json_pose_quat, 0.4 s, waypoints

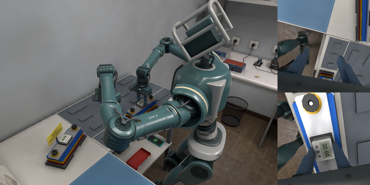R 363 -86 84, 0 -1 -100, 97 -25 1, 39. L 365 278 250, 0 0 -100, 98 -22 0, 63. Base. Camera -73 918 849, 35 -77 -54, -91 -42 2
{"right": {"position": [0.363, -0.086, 0.084], "rotation": [0.004, 0.789, 0.614, -0.001], "gripper": 0.039}, "left": {"position": [0.365, 0.278, 0.250], "rotation": [0.001, 0.780, 0.626, 0.000], "gripper": 0.063}, "base": [0.000, 0.000, 0.000]}

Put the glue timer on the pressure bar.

{"right": {"position": [0.362, -0.085, 0.082], "gripper": 0.049}, "left": {"position": [0.366, 0.278, 0.250]}}
